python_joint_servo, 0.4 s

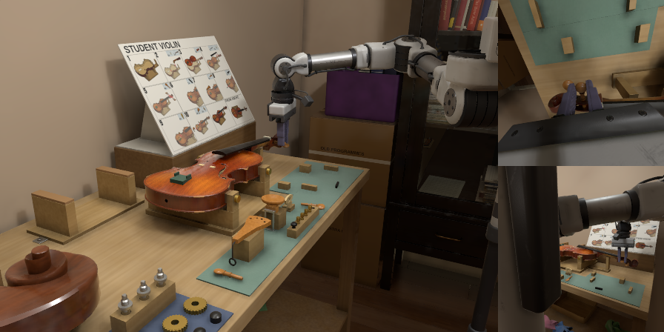R joints 70 101 -95 98 -82 85 30, 730 -198 87, -1 -5 -100, 4 100 -5, 20. Torso joints 628. Base. Camera 342 1081 464, 34 -88 -33, -93 -36 0
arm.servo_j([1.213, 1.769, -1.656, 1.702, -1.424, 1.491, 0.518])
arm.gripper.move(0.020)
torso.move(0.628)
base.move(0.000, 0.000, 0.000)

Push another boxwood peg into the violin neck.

arm.servo_j([1.212, 1.769, -1.657, 1.697, -1.424, 1.492, 0.514])
arm.gripper.move(0.035)
